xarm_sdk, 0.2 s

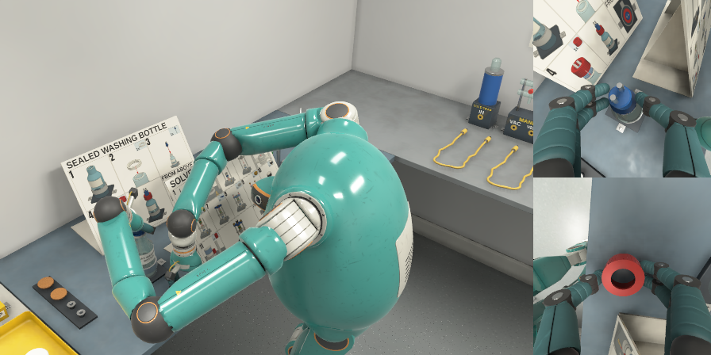R 323 156 19, -2 0 -100, 100 -7 -2, 46, tips 0 -32 145, 12 32 147, -12 32 147. L 485 125 177, 19 -65 -73, -98 -9 -18, 35, tips 0 27 145, 12 -25 146, -12 -26 147. Base. Camera -268 1132 1145, 29 -78 -56, -94 -35 0
right.set_servo_cartesian([323.4, 155.5, 18.7, -179.1, 0.1, 86.1])
right.set_gripper_position(312)
right.move_thumb(0.0, -31.7, 145.1)
right.move_index(11.5, 31.9, 146.6)
right.move_middle(-11.5, 31.6, 146.7)
left.set_servo_cartesian([485.1, 125.2, 176.9, -166.3, -41.1, -93.8])
left.set_gripper_position(236)
left.move_thumb(0.0, 26.8, 145.4)
left.move_index(11.5, -25.0, 146.4)
left.move_middle(-11.5, -25.6, 146.5)
base.move(0.0, 0.0, 0.0)

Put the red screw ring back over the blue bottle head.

right.set_servo_cartesian([323.5, 155.4, 18.4, -179.1, 0.0, 86.1])
right.set_gripper_position(211)
right.move_thumb(0.0, -20.3, 143.1)
right.move_index(11.5, 24.7, 144.8)
right.move_middle(-11.5, 22.7, 145.3)
left.set_servo_cartesian([485.2, 125.1, 177.5, -166.3, -41.2, -93.8])
left.set_gripper_position(270)
left.move_thumb(0.0, 29.6, 145.4)
left.move_index(11.5, -27.3, 146.3)
left.move_middle(-11.5, -27.7, 146.5)
base.move(0.0, -0.2, 0.0)
